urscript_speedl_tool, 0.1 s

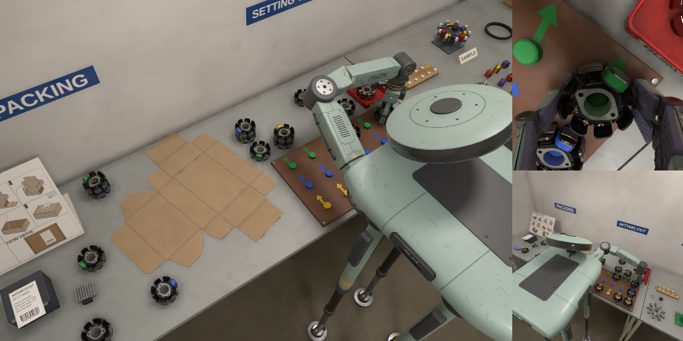R 522 1184 1124, 0 100 0, 38 0 92, 81. Base. Camera 1225, 0 82 58, 100 0 0

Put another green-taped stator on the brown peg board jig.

speedl(in_tool([0.000, 0.003, 0.018, 0.00, 0.00, 0.00]), a=5)
rq_move(101)
set_base([0.000, 0.000, 0.00])
